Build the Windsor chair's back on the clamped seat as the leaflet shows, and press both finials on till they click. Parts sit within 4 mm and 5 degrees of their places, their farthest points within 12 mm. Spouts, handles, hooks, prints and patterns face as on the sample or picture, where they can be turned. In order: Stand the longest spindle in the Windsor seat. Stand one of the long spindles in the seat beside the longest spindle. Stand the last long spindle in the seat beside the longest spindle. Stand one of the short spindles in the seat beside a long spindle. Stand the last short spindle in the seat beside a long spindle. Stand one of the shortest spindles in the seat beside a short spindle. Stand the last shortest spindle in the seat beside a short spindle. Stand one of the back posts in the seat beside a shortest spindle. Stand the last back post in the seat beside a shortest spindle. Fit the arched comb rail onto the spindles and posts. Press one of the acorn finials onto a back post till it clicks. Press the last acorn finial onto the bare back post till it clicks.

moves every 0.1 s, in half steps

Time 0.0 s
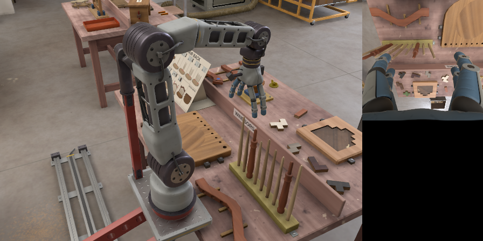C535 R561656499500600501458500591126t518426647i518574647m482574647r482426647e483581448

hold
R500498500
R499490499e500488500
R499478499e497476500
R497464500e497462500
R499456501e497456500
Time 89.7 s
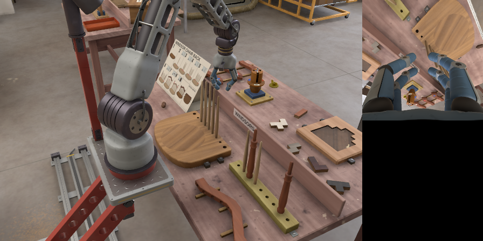C535 R548669553501600504404500527024t518480646i518520646m482520646r482480646e499547496

R545500395
R545500395
R545500398
R546500397500500500500
R545502398
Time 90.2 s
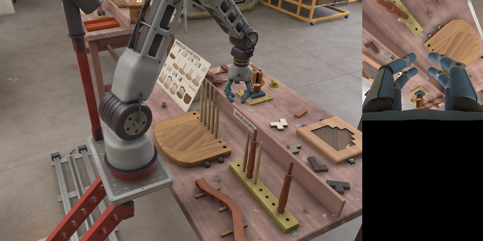C535 R560669527501600504404500527024t518480646i518520646m482520646r482480646e502543483

R544500400
R537508415
R527524436
R515538465
R506540486
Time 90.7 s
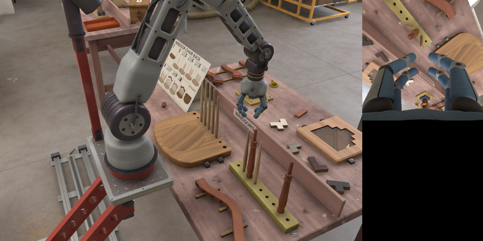C535 R568672508501600504404500527024t518480646i518520646m482520646r482480646e508544476

R500532497
R500518500
hold
hold
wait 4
R500522500
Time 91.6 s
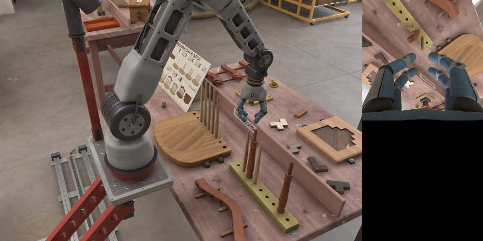C535 R569677508501600504404500527024t518480646i518520646m482520646r482480646e510545477

R500546500
R500572500
R500584500
R500594500
R500594500
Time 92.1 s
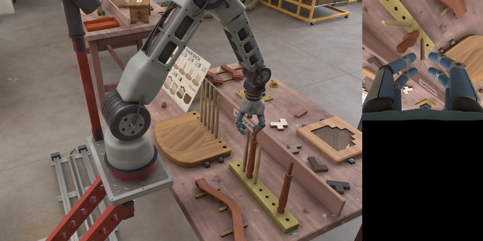C535 R569694508501600504404500527024t518480646i518520646m482520646r482480646e521554482

R499586499500500497500
R500576500t500501500i500499500m500499500r500501500
R499556501t500505500i500496500m500496500r500504500
R500538500500500500500
Rt500504500i500496500m500496500r500504500
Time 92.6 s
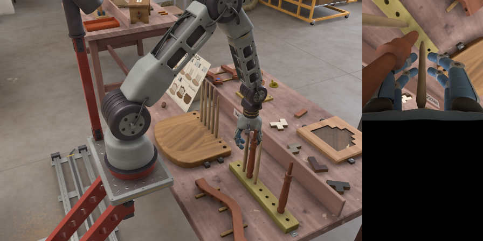C535 R569711508502600503404501527020t518482646i518518646m482518646r482482646e531564487

R500506500t500504500i500496500m500496500r500504500
Rt500504500i500496500m500496500r500504500
Rt500504500i500496500m500496500r500504500
Rt500499500i500496500m500496500r500504500
Ri500501500m500496500r500504500
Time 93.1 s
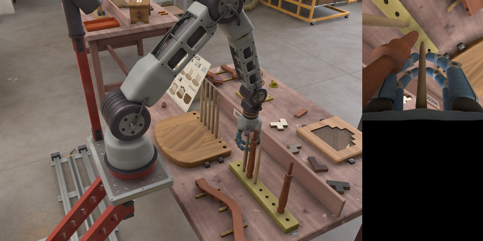C535 R569712508502600503404501527011t518486647i518514647m482512646r482488646e531564488

Ri500501500m500496500r500505500
Rm500495500r500505500
Rm500495500r500505500
Ri500499500m500498500r500502500
Rt500507497i500490496m500492496r500508496
Rt500502500i500498500m500498500r500502500
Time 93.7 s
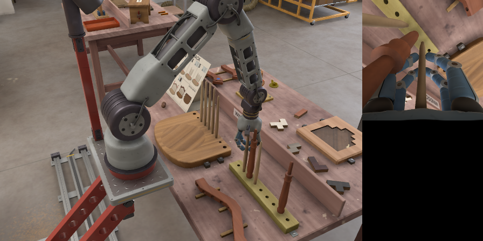C535 R569712508502600503404501527012t518486646i518513647m482507647r482493647e531564488

Rt500501500i500498499m500498499r500502499
R500488500t500506498i500490497m500490496r500510496
R500468500t500513495i500481492m500481490r500519490
R500438500t500516493i500477489m500477487r500523487
R501412499i500479489
R503392500t500516492i500478489m500477487r500523487
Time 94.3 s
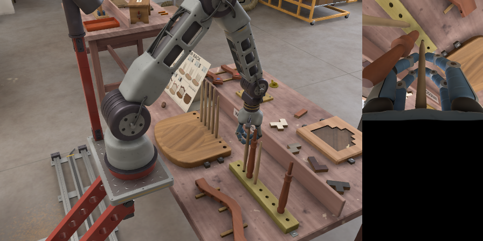C535 R569704508502600504404501527008t518487646i518511646m482505646r482495646e524557484

R501384501
R500382503
R496382504t500515493
R483400525
R462432558
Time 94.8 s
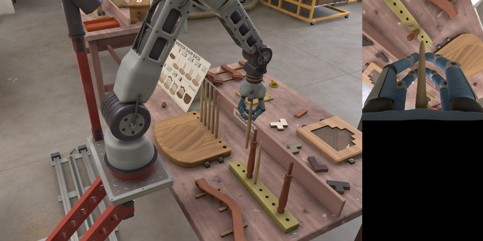C535 R567672509502600504404501527008t518488646i518511646m482505646r482495646e506543477

R444468585
R435490593
R432500596
R432504599
R432504599
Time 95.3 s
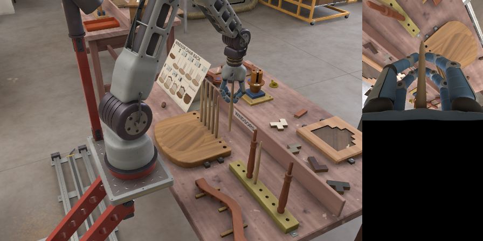C535 R551668532502600503404501527008t518488646i518511646m482505646r482495646e497542485

R432504599
R435504599
R438504602
R441502602
R444502605501500501500
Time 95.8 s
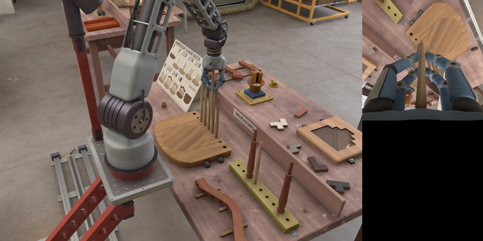C535 R536669555502600503404501527008t518488646i518511646m482505646r482495646e492545498

R448504606
R451504609
R452502610
R454502612
R466504610
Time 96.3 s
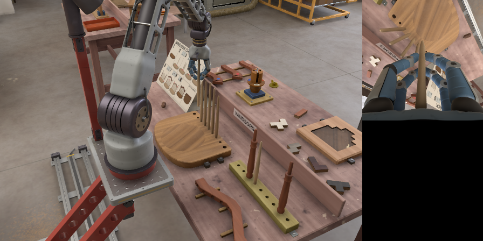C535 R522670585501600503404500527008t518488646i518511646m482505646r482495646e488553513

R492504610
R516512598
R528530573501500501500
R523550542
R513566518
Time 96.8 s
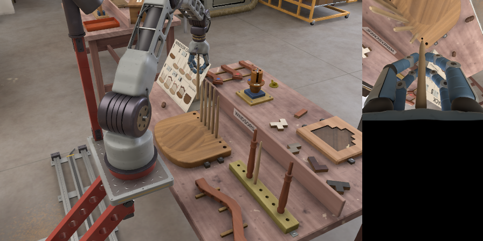C535 R524676606500600503404500527008t518488646i518511646m482505646r482495646e492567528

R504574504
R501578499
R501572499
R500560500
R500540500
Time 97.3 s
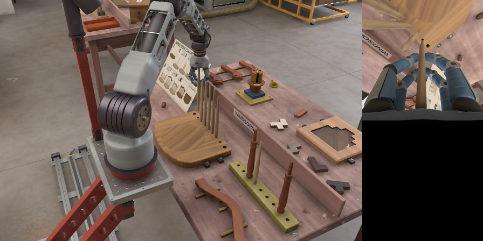C535 R524693607501600504404500527008t518488646i518511646m482505646r482495646e495575534

R499520499
hold
hold
hold
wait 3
R500516500
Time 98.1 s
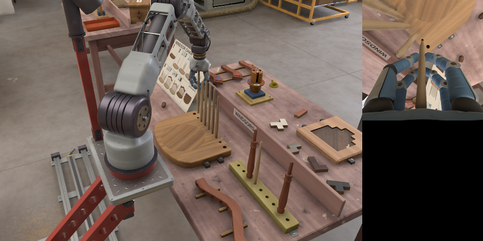C535 R524696607501600504404500527008t518488646i518511646m482505646r482495646e495576535

R500532500
R500536500
R500526500
R500522500
R500520500
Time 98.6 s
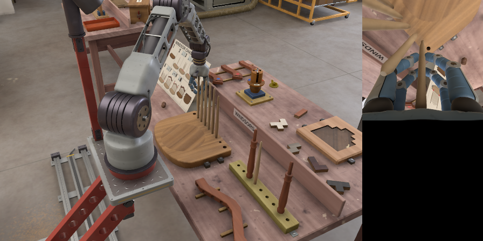C535 R524703607501600504404500527008t518488646i518511646m482505646r482495646e496580537

R500514500
hold
hold
R499510499
R499518499497500500500
R499526499
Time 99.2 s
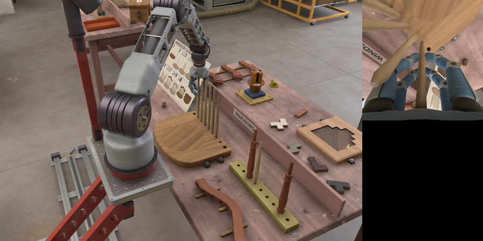C535 R524705607501600504404500527008t518488646i518511646m482505646r482495646e496582538

R499532499
R497536497
R499538499
R497536497499500501500
R497532497
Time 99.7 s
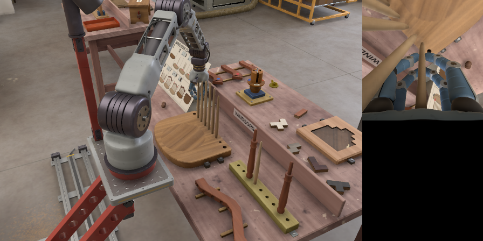C535 R524711607501600503404500527007t518488646i518511646m482505646r482495646e497586540

R497528494497500500500
R497528494
hold
hold
R499520496t500508497i500488496m500488495r500512495
R500512497501500501500t500501500i500499500m500499500r500501500
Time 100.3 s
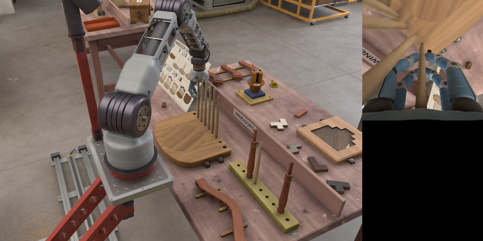C535 R524711607501600502404500527008t518487646i518512646m482506646r482495646e497586541

R499504499503500500500t500499500i500501500m500501500r500499500
R500498500
R499496501t500499499i500500499m500500499r500500499
R500496500503500500500i500500499m500501499r500499499
Rt500495500i500504500m500504500r500496500
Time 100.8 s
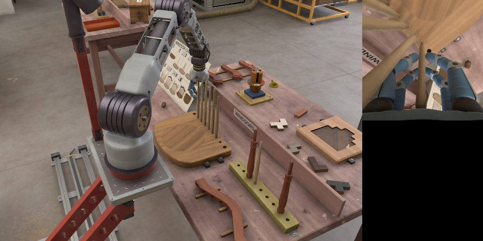C535 R524711607501600503404500527013t518485646i518514646m482508646r482492646e497585540

R500498500t500491500i500508500m500511500r500489500
Rt500492501i500507501m500512501r500488501
Rt500497500m500509500r500491500
Rt500501500i500501500r500495500
R500490500t500503500m500502500
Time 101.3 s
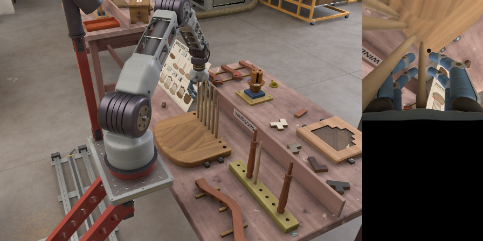C535 R524710607501600504404500527026t518478646i518520646m482519646r482481647e497585540

R500472500
R500446500
R500424500
R500402500
R500392500
